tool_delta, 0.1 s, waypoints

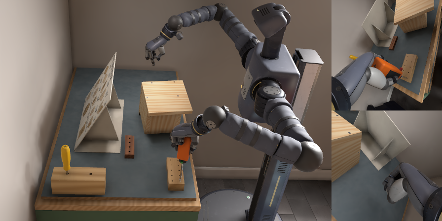R 7 884 1749, 0 100 0, -92 0 -38, 0, tips 21 44 80, 17 48 124, 7 43 74, -10 40 66, -22 39 59. L 128 881 1088, -3 100 -2, 77 1 -64, 33, tips 31 -22 123, 22 -73 126, 6 -66 124, -10 -43 56, -22 -42 51. Base. Camera 1093, 4 55 83, 100 -8 0

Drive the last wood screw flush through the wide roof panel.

R500501500500500499500t500501500i500500500m500500500r500500500l500500500 L500500504499501500486t497466488i499519495m499512495r500501500l500500500
